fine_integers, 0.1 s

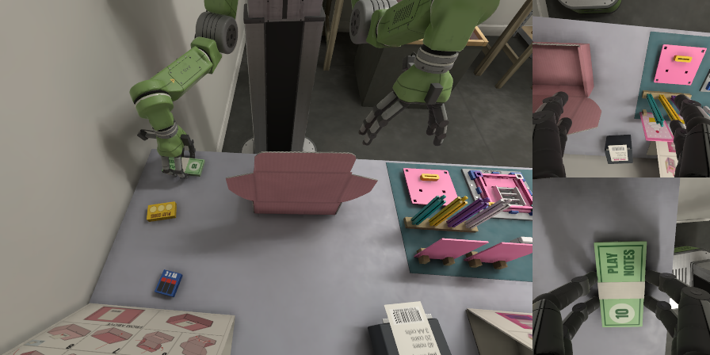R 383 -338 15, 0 0 -100, -99 15 0, 55, tips 18 -35 147, 18 36 147, -18 36 147, -18 -35 147. L 489 211 238, 17 -1 -98, 5 100 0, 126, tips 18 74 147, 18 -74 147, -18 -74 146, -18 74 147. Base. Camera 864 -86 661, -55 1 -84, 3 100 -1
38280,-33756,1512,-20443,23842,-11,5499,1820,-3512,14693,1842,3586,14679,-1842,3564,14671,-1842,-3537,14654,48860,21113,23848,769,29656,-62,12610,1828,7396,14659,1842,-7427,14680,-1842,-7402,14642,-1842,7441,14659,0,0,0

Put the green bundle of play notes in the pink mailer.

38291,-33767,1493,-20440,23838,-16,3799,1820,-2463,14417,1842,1870,14306,-1842,1805,14265,-1842,-1788,14280,48869,21102,23849,769,29652,-65,12610,1831,7357,14617,1842,-7352,14636,-1842,-7363,14632,-1842,7367,14614,-5,8,0
